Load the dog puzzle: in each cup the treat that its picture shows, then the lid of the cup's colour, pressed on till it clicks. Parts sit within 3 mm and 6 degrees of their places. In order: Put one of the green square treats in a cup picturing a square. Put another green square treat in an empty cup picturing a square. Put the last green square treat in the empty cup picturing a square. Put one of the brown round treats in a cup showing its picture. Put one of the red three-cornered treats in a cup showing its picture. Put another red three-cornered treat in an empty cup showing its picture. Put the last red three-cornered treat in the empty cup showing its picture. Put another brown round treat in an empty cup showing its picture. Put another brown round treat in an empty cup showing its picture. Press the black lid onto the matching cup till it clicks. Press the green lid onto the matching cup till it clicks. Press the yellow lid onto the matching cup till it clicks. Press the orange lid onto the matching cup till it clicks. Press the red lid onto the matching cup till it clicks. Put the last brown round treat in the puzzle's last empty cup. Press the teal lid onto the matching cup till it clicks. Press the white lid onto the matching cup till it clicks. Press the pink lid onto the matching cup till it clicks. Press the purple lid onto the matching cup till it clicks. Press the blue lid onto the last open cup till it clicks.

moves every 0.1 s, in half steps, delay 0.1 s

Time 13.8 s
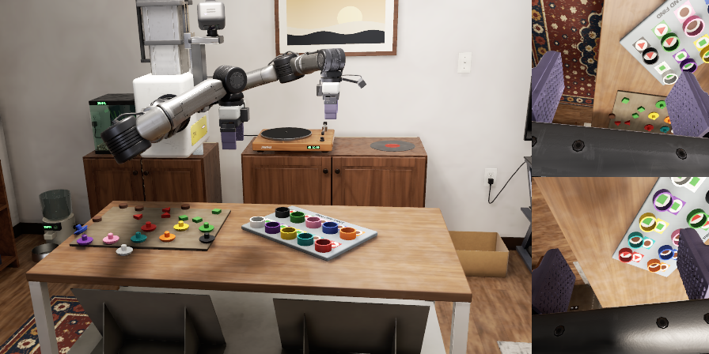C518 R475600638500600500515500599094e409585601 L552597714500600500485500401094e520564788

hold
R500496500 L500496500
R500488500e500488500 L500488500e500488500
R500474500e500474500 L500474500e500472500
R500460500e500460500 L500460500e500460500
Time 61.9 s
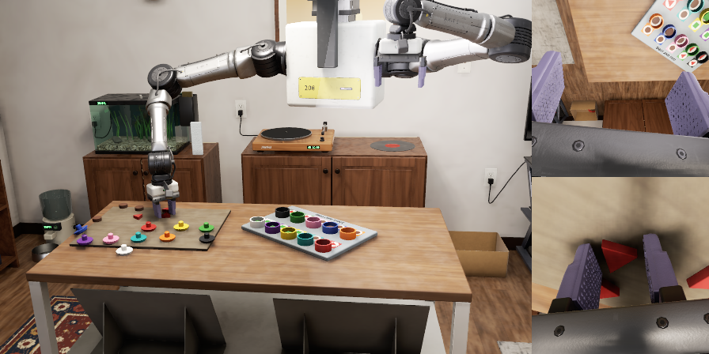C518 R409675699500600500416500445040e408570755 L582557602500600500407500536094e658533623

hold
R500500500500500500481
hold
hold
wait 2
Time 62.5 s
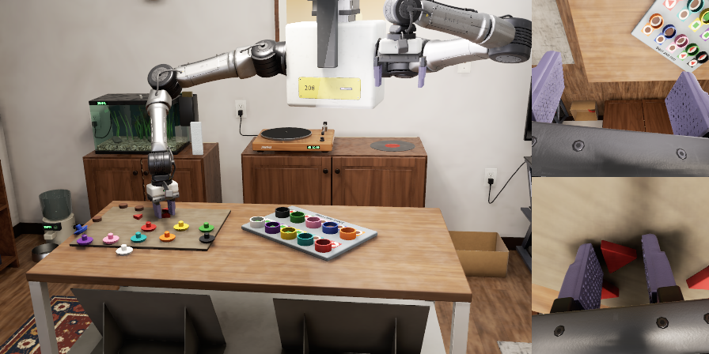C518 R409675699500600500416500445029e408570755 L582557602500600500407500536094e658533623

hold
hold
hold
R501480498
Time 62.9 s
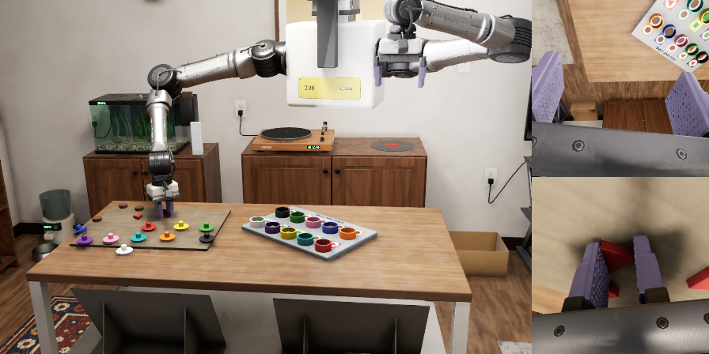C518 R409675699500600500416500445025e408570755 L582557602500600500407500536094e658533623

R503458497
R512434492500502500500
R526422483500504500500
R549422470500506500500
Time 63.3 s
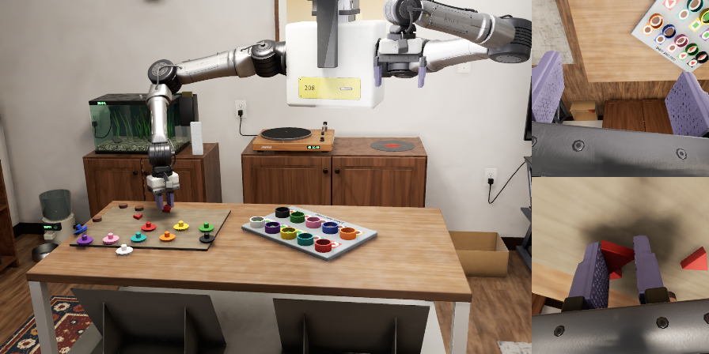C518 R411663697500600500415500447025e408564760 L582557602500600500407500536094e658533623

R569436459500506500500
R586460448500506500500
R592480443500506500500
R595494441500506500500
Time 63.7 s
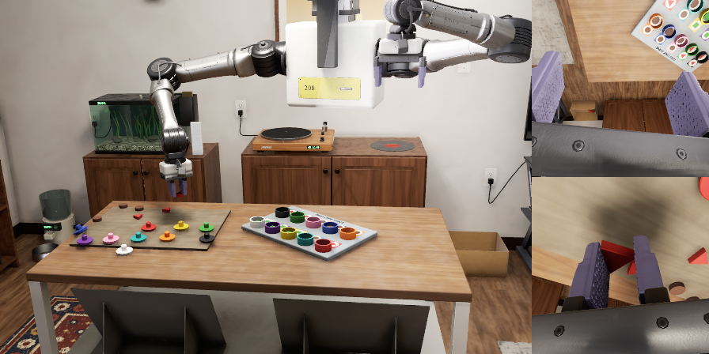C518 R428653687500600500413500451025e408566755 L582557602500600500407500536094e658533623

R595498441500506500500e502530421
R595502441500506500500e505532418
R595500441500506500500
R597502442501506498500
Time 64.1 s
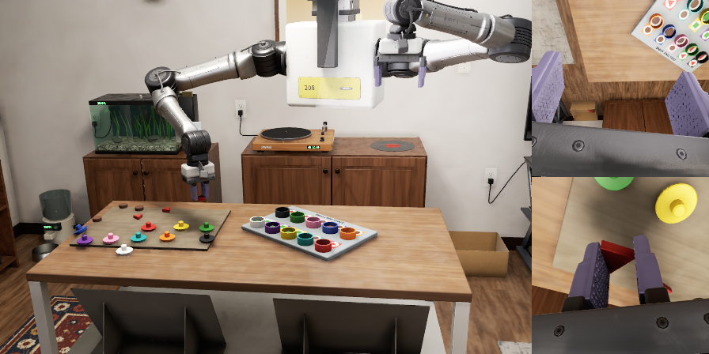C518 R450653673500600500411500455025e409573738 L582557602500600500407500536094e658533623

R595500441499506497500
R593500441498506499500
R594500443500506500500
R595500441500508500500e541532404
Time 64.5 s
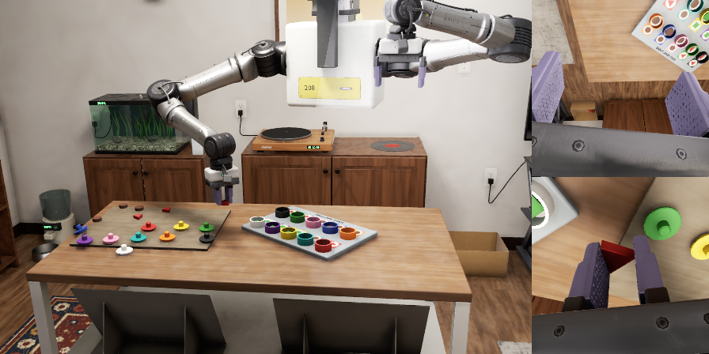C518 R470653661500600500409500459025e415582720 L582557602500600500407500536094e658533623

R595500441500508500500
R595500441500506500500
R595500441500506500500
R595500441500506500500
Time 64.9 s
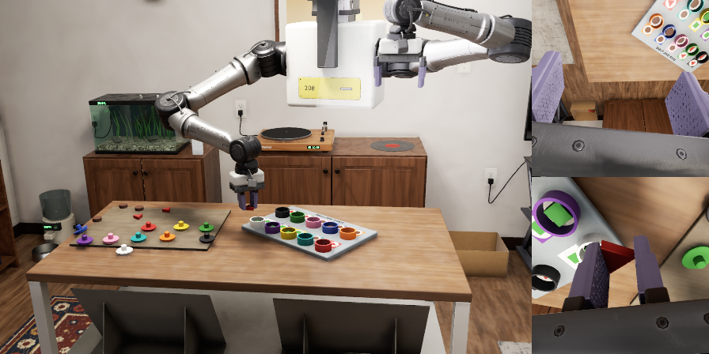C518 R487653650500600500407500463025e426588700 L582557602500600500407500536094e658533623

R594500443500506500500
R594500443500506500500
R595500441498506499500e579514426
R595500441498506499500
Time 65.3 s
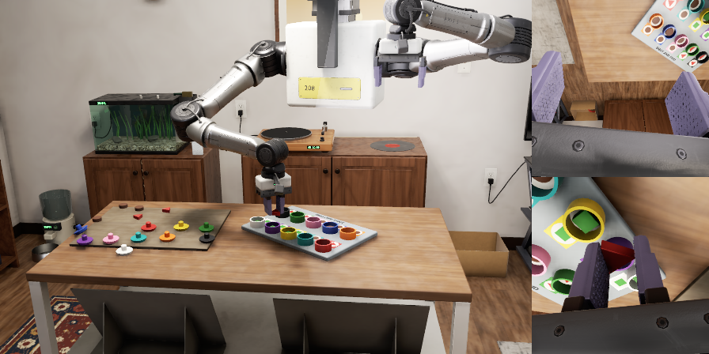C518 R509654636500600500405500468025e441593684 L582557602500600500407500536094e658533623

R595502441498506499500
R594508443500506500500
R592518444500506500500
R578536452498506499500
